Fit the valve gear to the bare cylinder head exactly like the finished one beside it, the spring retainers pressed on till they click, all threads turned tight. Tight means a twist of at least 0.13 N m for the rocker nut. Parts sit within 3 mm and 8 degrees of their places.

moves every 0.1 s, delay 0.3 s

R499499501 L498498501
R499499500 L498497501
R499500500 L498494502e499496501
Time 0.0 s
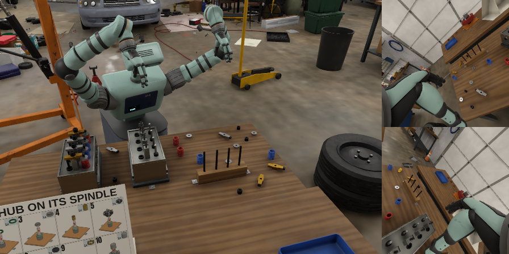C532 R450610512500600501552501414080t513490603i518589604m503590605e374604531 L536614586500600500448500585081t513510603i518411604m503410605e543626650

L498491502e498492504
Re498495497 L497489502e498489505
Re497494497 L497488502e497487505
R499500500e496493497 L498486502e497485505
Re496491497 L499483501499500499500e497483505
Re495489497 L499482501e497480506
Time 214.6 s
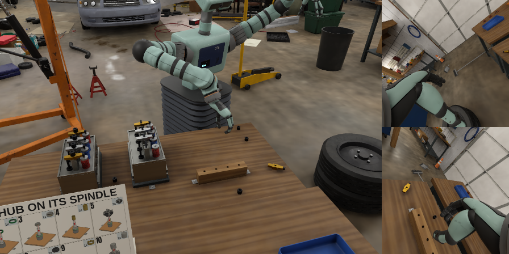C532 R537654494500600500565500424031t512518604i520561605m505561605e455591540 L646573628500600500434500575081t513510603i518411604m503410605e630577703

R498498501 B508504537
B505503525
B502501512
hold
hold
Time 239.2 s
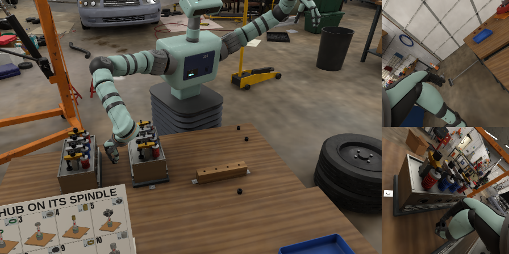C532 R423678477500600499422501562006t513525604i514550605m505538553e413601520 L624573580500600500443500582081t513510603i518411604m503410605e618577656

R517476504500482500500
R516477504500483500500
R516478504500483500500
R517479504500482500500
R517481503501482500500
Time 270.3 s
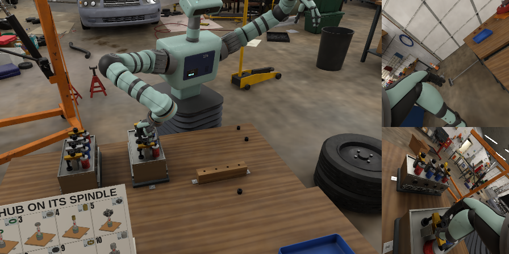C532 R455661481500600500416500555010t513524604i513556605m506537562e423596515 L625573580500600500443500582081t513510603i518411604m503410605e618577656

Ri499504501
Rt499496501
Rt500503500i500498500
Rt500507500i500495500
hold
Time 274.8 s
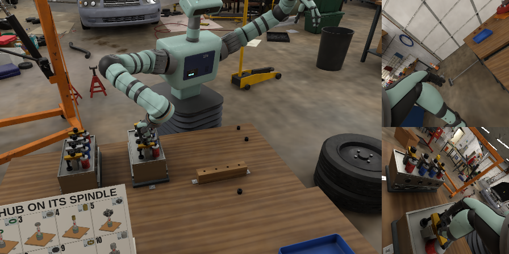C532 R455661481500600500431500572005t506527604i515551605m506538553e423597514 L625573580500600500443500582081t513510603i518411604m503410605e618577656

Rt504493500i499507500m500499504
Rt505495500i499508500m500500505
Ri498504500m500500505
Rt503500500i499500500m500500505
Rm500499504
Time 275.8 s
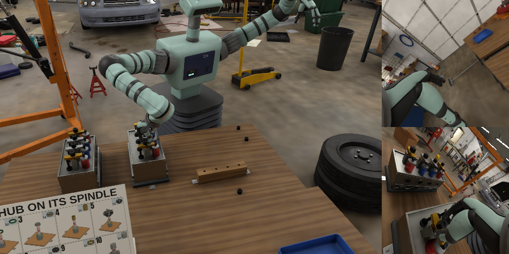C532 R455661481500600500431500572015t512520604i513559605m506536561e423597514 L625573580500600500443500582081t513510603i518411604m503410605e618577656

R500483501t501499500
R502480501500498500500
R506482501500496500500
R512488499500492500500
R518495497500488500500
R523501495500485500500
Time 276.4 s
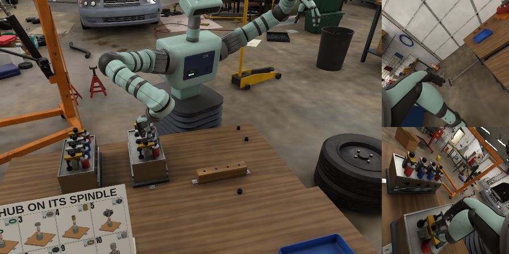C532 R456655481500600500429500571015t513519604i513559605m506536562e424595515 L625573580500600500443500582081t513510603i518411604m503410605e618577656

R526504494500482500500
R527506494499481500500
R527508495499481500500
R527510495500481500500
R527511495500482499500
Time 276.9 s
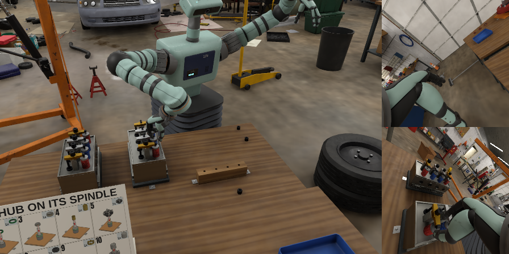C532 R467655478500600500413500549016t513519604i513559605m506536562e432593512 L625574580500600500443500582081t513510603i518411604m503410605e618577656

R527513494500482499500
R527514494500481500500
R526513494499481500500
R526513495499482499500
R527513495500481499500
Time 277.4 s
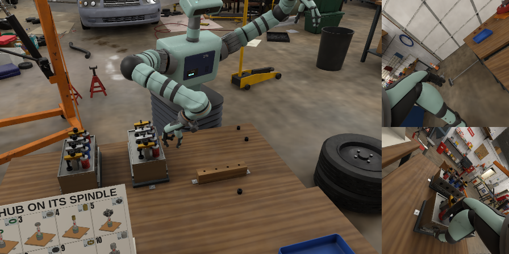C532 R483662475500600501401499515016t513519604i513559605m506536562e445595508 L625573580500600500443500582081t513510603i518411604m503410605e618577656

R526513494500481500500
R526513494499482500500
R526514495499482499500
R526514494500481499500
R527513494500481499500
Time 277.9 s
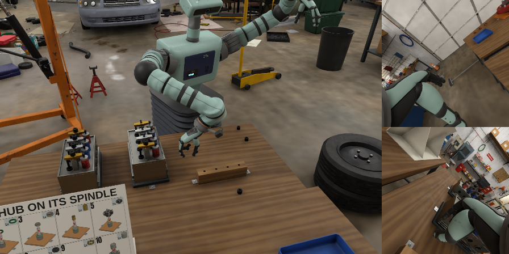C532 R498670471499600501402499479016t513519604i513559605m506536562e458600506 L625573580500600500443500582081t513510603i518411604m503410605e618577656

R527513494499481499500
R526513494499481499500
R526513494499482499500
R526513494500482499500
R526513494500481500500e515518502
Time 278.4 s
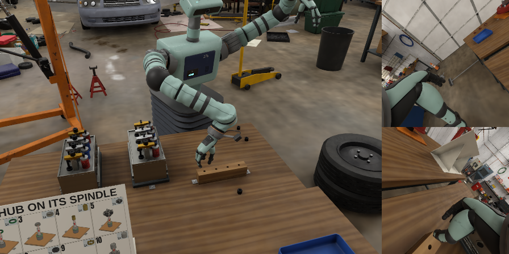C532 R513679467499600500416500446016t513519604i513559605m506536562e468606505 L625574580500600500443500582081t513510603i518411604m503410605e618577656

R526513494499481500500
R526514494499481499500
R526514494500481499500
R526513494500481499500
R525512494499482499500
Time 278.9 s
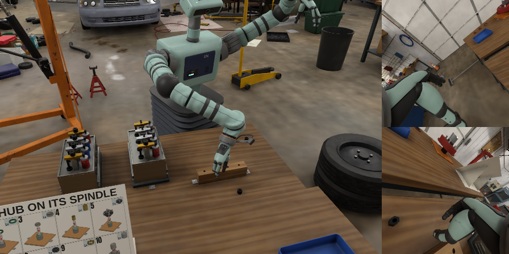C532 R529687464499600500440500420016t513519604i513559605m506536562e477613506 L625574580500600500443500582081t513510603i518411604m503410605e618577656

R522511494499484499500
R518509495499486499500
R513507496499490499500
R508504498500493499500
R504501499500496499500
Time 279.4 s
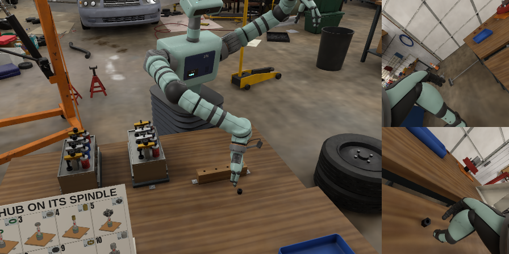C532 R543695460499600500470500405016t513519604i513559605m506536562e485621509 L625574580500600500443500582081t513510603i518411604m503410605e618577656

hold
hold
hold
hold
hold
R498499500
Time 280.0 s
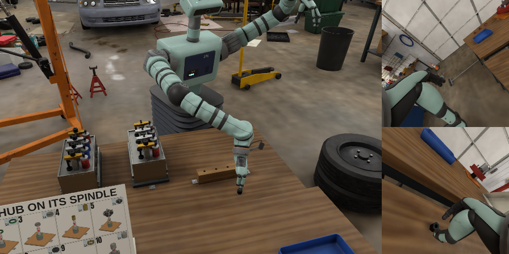C532 R547697459500600500479500402016t513519604i513559605m506536562e487625510 L625574580500600500443500582081t513510603i518411604m503410605e618577656

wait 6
R498506500500499500500
R498513499
R498513500500499500500
R498510501t500502500i500498500
R499505501t500505500i500496500
R499501501i500496500
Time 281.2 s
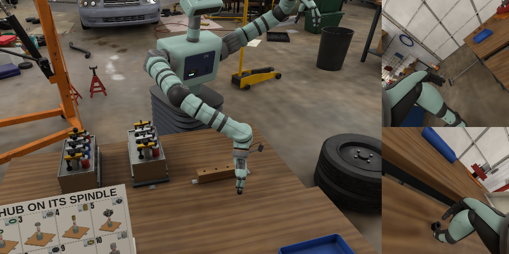C532 R547700458500600500480500402016t513519604i513559605m506536562e488627511 L625574580500600500443500582081t513510603i518411604m503410605e618577656

Rt500504500i500495500
Rt500504500i500495500
Ri500495500
Rt499503500i500495500
Rt500502499i500497499
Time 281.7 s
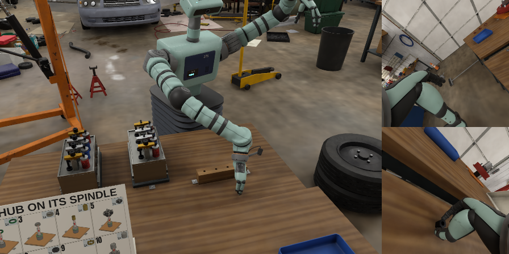C532 R547704459500600500480500402009t513524604i513555605m506536562e488629512 L625574580500600500443500582081t513510603i518411604m503410605e618577656

Rt500506498i501494498m500500499
Rt501510497i502490496m500500497
Rt501511497
Rt501511497m500500497
Rm500500497
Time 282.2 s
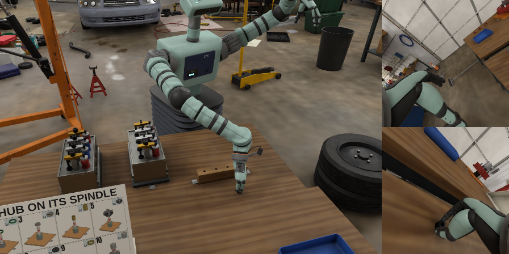C532 R546704459500600500480500402006t513525604i513551605m506536562e488629512 L625574580500600500443500582081t513510603i518411604m503410605e618577656

hold
R498497500m500500497
R498492500
R499484501
R499476501m500500498
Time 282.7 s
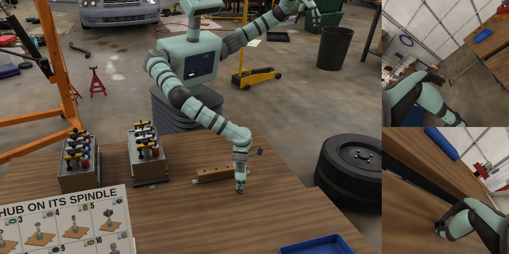C532 R546704459500600500480500402005t513526604i514551605m506537557e488629512 L625574580500600500443500582081t513510603i518411604m503410605e618577656

R498471501
R499472501
R499477501m500501498
R499483501
R499488500
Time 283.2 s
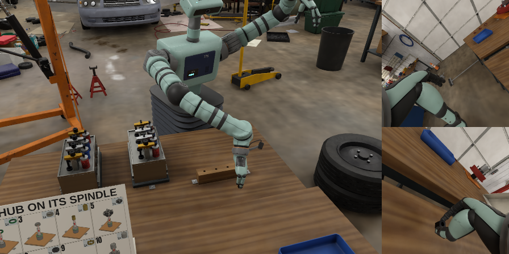C532 R546694458500600500480500402005t513526604i514551605m506537554e486623510 L625574580500600500443500582081t513510603i518411604m503410605e618577656

hold
R498497501
hold
hold
B499500500
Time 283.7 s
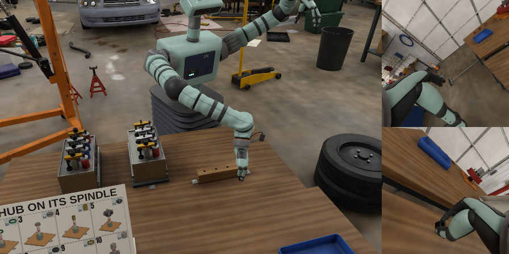C532 R547687458500600500480500402005t513526604i514551605m506538552e485618509 L625574580500600500443500582081t513510603i518411604m503410605e618577656

B492500500
B478500500
B463501500
B452501499
Rt502511497 B446501499
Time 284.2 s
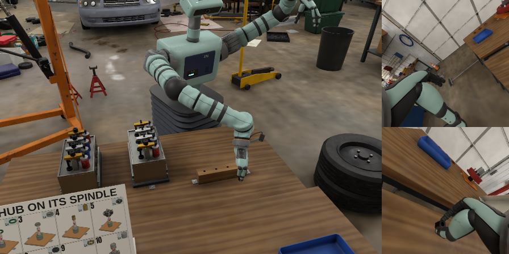C532 R546687459500600500480500402005t513526604i514551605m506538552e484617510 L625574580500600500443500582081t513510603i518411604m503410605e617577657

B446500500
B450500500
B459501499
B471501499
B487500500
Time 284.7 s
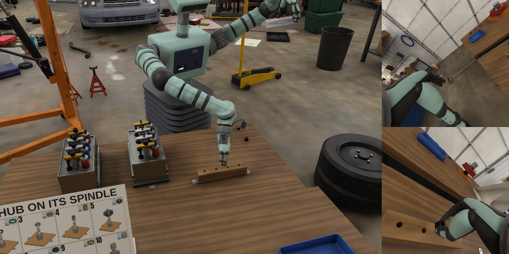C532 R530686482500600500480500402005t513526604i513551605m506538552e469617531 L609573604500600499443501582081t513510603i518411604m503410605e603577679

hold
hold
hold
hold
hold
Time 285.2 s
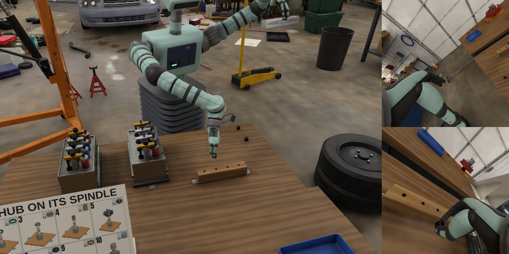C532 R523686492500600500480500402005t514526604i513551605m506538552e463618543 L602573614500600499443501582081t513510603i518411604m503410605e596577688

hold
hold
hold
hold
R490494501500498500500
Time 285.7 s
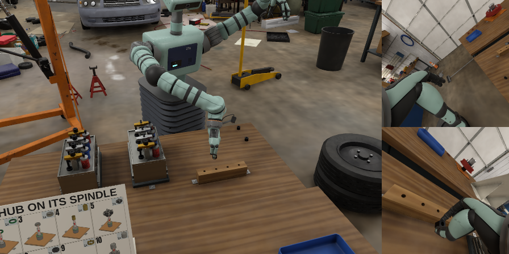C532 R523686492500600500480500402005t514526604i513551605m506538552e462617542 L602573613500600499443501582081t513510603i518411604m503410605e596577689

R480487502500495500500
R469480502500492500500
R460477502500489500500
R455475502500487500500
R454474502501487500500
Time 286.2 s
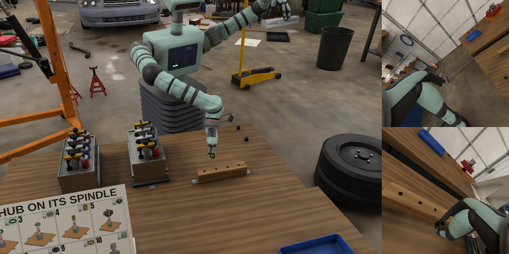C532 R520685492500600500484500401005t514526604i513551605m506538552e457615540 L603574613500600500443500582081t513510603i518411604m503410605e596577689

R453473502501488500500
R453473502500488500500
R454472502500487500500
R454472502501487500500
R454473502501487501500
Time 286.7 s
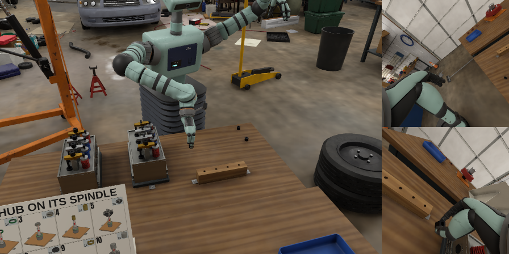C532 R497672493500600500506500400005t514526604i513551605m506538552e427603539 L602574613500600500443500582081t513510603i518411604m503410605e596577689

R453474502500487501500
R453476502500487500500
R455479502501487500500
R460487502501489500500
R468495501500491500500
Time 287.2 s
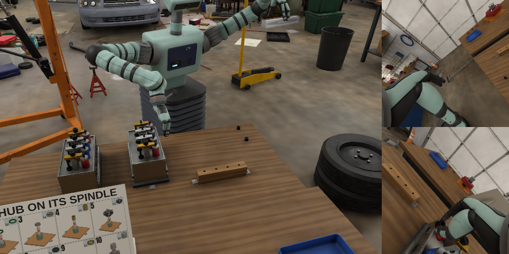C532 R471658494500600499531500405005t514526604i513551605m506538552e399596549 L602573613500600500443500582081t513510603i518411604m503410605e596577689

R479502501500494500500
R488505501
R495503501500499501500
R499500501
R500499501500500500500
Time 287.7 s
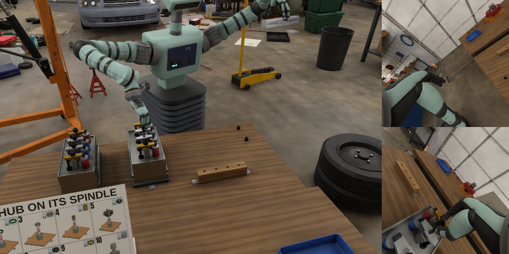C532 R452653494501600500548500412005t514526604i513551605m506538552e384595561 L602573613500600500443500582081t513510603i518411604m503410605e596577688

hold
hold
hold
R500498501
R501498501
hold
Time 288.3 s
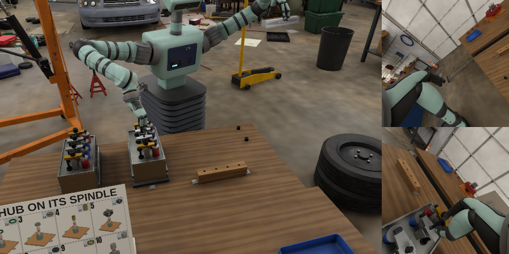C532 R451654494500600500549500413005t514526604i513551605m506538552e384595561 L602573613500600500443500582081t513510603i518411604m503410605e596577688

R501498502
hold
hold
hold
hold
hold
